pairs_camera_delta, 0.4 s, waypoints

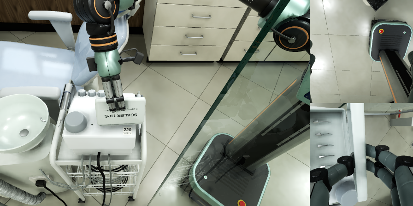R -97 5 521, 9 86 49, 19 47 -86, 0, tips 0 -7 145, 12 8 146, -12 7 146. L 662 331 342, -13 57 81, -79 -55 26, 126, tips 0 75 145, 12 -74 147, -12 -74 147. Camera 1424, 13 -57 -81

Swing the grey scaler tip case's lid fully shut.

R: position x=-1 y=-4 z=+4 rotation rx=+4.9 ry=-0.3 rz=+1.0 grip=+5 thumb thumb_x=+0 thumb_y=-4 thumb_z=+0 index index_x=+0 index_y=+4 index_z=+0 middle middle_x=+0 middle_y=+4 middle_z=+0 | L: position x=+0 y=+0 z=+0 rotation rx=+0.0 ry=-0.1 rz=+0.0
